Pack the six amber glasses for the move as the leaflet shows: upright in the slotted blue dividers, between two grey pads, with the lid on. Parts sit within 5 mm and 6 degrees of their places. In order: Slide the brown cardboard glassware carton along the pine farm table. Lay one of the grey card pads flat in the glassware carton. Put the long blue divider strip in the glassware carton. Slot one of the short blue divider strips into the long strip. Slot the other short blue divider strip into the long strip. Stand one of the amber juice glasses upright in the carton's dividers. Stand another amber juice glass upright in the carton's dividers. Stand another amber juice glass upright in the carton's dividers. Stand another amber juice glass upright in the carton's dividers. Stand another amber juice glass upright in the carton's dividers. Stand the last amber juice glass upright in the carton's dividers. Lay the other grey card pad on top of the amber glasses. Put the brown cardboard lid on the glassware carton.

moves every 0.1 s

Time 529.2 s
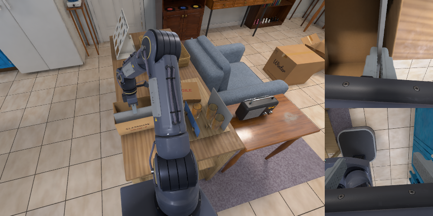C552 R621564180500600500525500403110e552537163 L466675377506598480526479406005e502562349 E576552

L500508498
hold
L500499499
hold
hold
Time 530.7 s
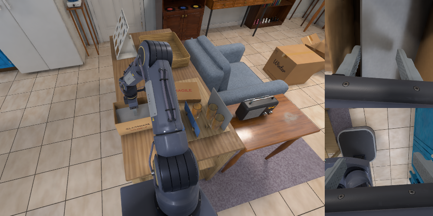C552 R621564180500600500525500403110e552537162 L461692393501600500526499404057e497574356 E576552

L499502501501500501503
hold
hold
hold
hold
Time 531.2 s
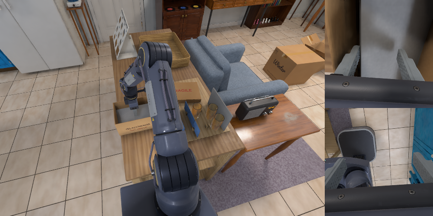C552 R621564180500600500525500403110e552537163 L461692394500600501526500404061e497575357 E576552

L499490499
L499479499
L499467499
L501459499500499500497
L512457498500493500500
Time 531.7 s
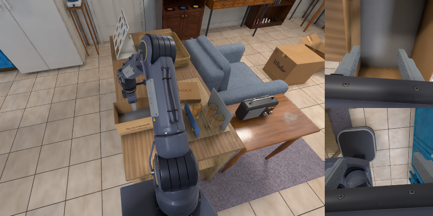C552 R621564180500600500525500403110e552537163 L462677394500600501528501404060e499566352 E576552

L525459496500486499492
L544473494499477499500e529476482
L559489492499469500492
L568497492499465500500
R500500499 L567497492500465500495
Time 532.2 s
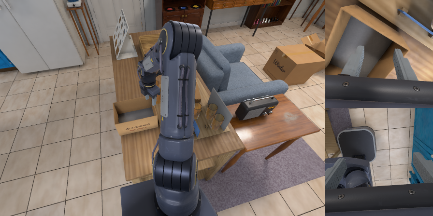C552 R621564180500600500525500403110e551537163 L491667391500600500572500431043e514554342 E576552

L567496492500464500500
L566496491499464499494
L565497491499465499500
L566497491499465500495
L565497491500465500500
